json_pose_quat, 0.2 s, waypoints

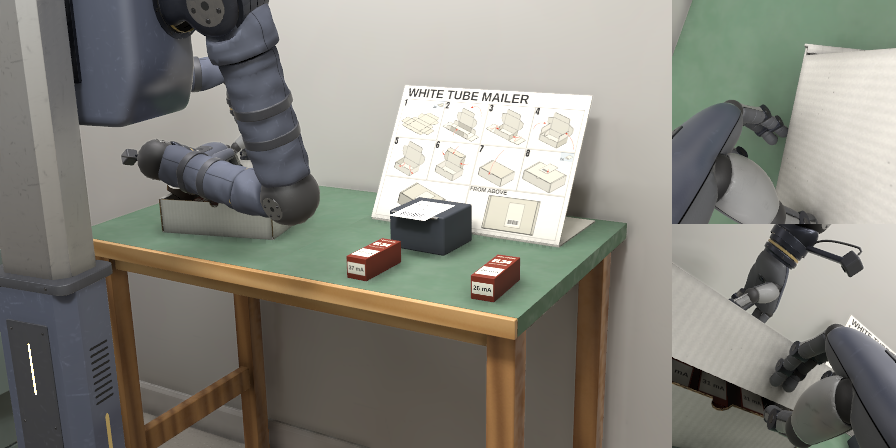R 418 36 916, 60 -5 -80, 80 -7 60, 19, tips 15 29 124, 23 61 124, 6 65 126, -10 40 66, -21 39 59. L 573 94 892, -42 29 -86, -70 50 51, 79, tips 15 0 125, 24 -94 125, 7 -95 125, -10 -40 66, -21 -39 59. Base. Camera -1079 -984 1355, 85 44 -28, 45 -89 -4
{"right": {"position": [0.418, 0.036, 0.916], "rotation": [0.233, 0.700, 0.641, 0.213], "gripper": 0.019, "thumb": [0.015, 0.029, 0.124], "index": [0.023, 0.061, 0.124], "middle": [0.006, 0.065, 0.126], "ring": [-0.010, 0.040, 0.066], "little": [-0.021, 0.039, 0.059]}, "left": {"position": [0.573, 0.094, 0.892], "rotation": [0.124, 0.440, -0.858, -0.234], "gripper": 0.079, "thumb": [0.015, 0.000, 0.125], "index": [0.024, -0.094, 0.125], "middle": [0.007, -0.095, 0.125], "ring": [-0.010, -0.040, 0.066], "little": [-0.021, -0.039, 0.059]}, "base": [0.000, 0.000, 0.000]}

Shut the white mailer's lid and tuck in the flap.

{"right": {"position": [0.428, 0.037, 0.905], "rotation": [0.249, 0.694, 0.636, 0.226], "gripper": 0.021, "thumb": [0.015, 0.030, 0.124], "index": [0.024, 0.066, 0.125]}, "left": {"position": [0.572, 0.094, 0.890], "rotation": [0.117, 0.450, -0.857, -0.221], "thumb": [0.018, -0.001, 0.124]}}
